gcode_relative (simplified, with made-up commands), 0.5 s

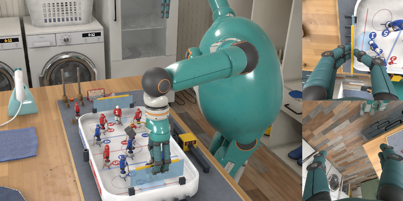R 310 -310 313, 1 0 -100, 0 100 0, 126, tips 0 -75 146, 12 74 147, -12 74 147. L 231 765 141, -3 6 -100, 43 -90 -7, 0, tips 0 9 145, 12 -8 146, -12 -7 147. Base. Camera 152 1571 718, 11 -90 -43, -99 -13 1

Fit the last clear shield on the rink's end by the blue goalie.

T2 G91 G1 X-1.1 Y0.7 Z-7.6 A0.0 B0.0 C-1.3 S0.0
